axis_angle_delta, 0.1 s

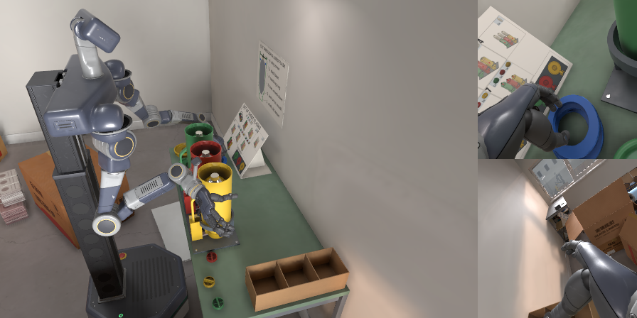R 422 -411 1030, 90 -31 -31, -34 -94 -5, 96, tips 16 -26 115, 21 120 115, 4 120 116, -12 120 113, -28 116 94. L 532 422 691, 0 0 -100, -84 54 0, 44, tips 15 -17 124, 24 -76 125, 7 -76 125, -10 -40 66, -22 -39 60. Base. Camera 218 -1157 1779, 23 79 -57, 96 -26 2

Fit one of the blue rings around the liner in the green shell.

right position: 0.0 0.0 0.0; thumb: 0.0 0.0 0.0; index: 0.0 0.0 0.0; middle: 0.0 0.0 0.0; little: 0.0 0.1 -0.1
left position: -0.2 0.1 -0.7; gripper: 4.4; thumb: 0.0 0.0 0.0; index: 0.0 0.0 0.0; middle: 0.0 0.0 0.0; ring: 0.0 0.0 0.0; little: 0.0 0.0 0.0
base: 0.0 0.0 0.0
